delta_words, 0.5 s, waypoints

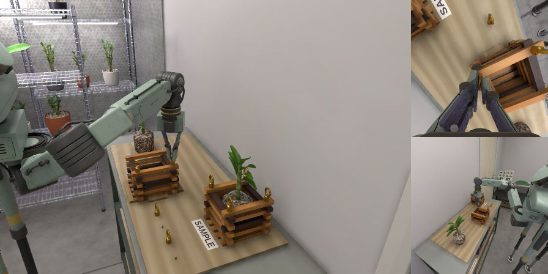R -105 465 889, 0 100 1, -100 0 7, 5. Base. Camera 1454, 1 41 91, 100 -2 0

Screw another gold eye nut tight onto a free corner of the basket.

R down 1 ccw 14 open 31 B500500500
